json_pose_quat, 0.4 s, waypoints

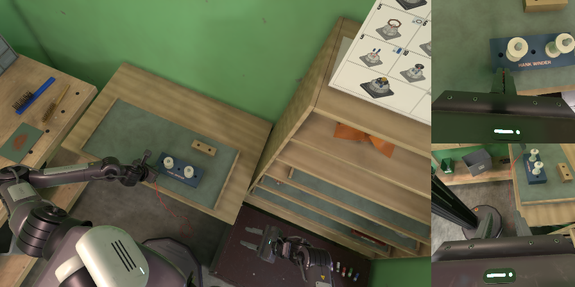R 316 -277 227, 0 77 -64, 100 0 0, 41. L 444 181 90, 53 -10 -84, -19 -98 0, 2. Base. Camera 136 -138 1282, 41 9 -91, 40 -91 8
{"right": {"position": [0.316, -0.277, 0.227], "rotation": [0.301, -0.641, -0.640, -0.298], "gripper": 0.041}, "left": {"position": [0.444, 0.181, 0.090], "rotation": [0.026, 0.956, -0.090, 0.279], "gripper": 0.002}, "base": [0.000, 0.000, 0.000]}

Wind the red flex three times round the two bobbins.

{"right": {"position": [0.315, -0.277, 0.227], "rotation": [0.302, -0.641, -0.640, -0.297]}, "left": {"position": [0.515, 0.196, 0.080], "rotation": [0.023, 0.952, -0.075, 0.295], "gripper": 0.000}}
